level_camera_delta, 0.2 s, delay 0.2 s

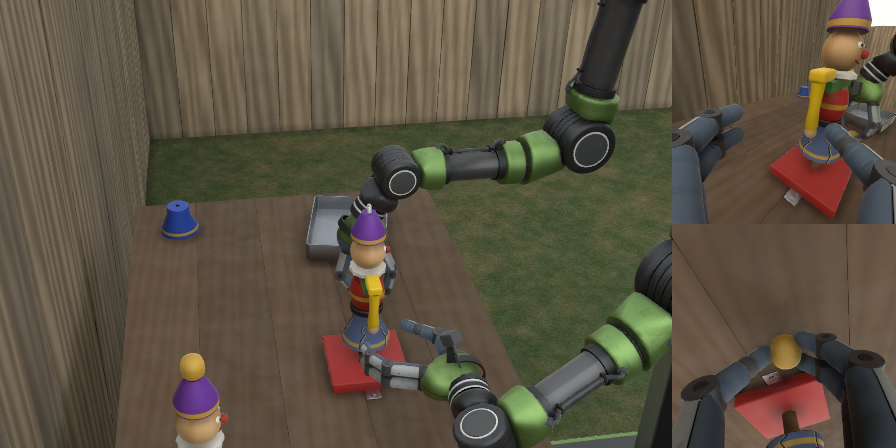R 63 946 1313, 12 97 -19, 99 -14 -6, 19, tips 0 -18 145, 12 18 146, -12 17 146. L 81 832 1031, -73 0 68, 68 0 73, 75, tips 0 47 146, 12 -45 147, -12 -45 147. Base. Camera 991, 0 52 85, 100 0 0

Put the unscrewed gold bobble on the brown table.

R501517499500500501485t500509497i500491497m500493498 L491501535500516500501t500500500i500500500m500500500 B500500500
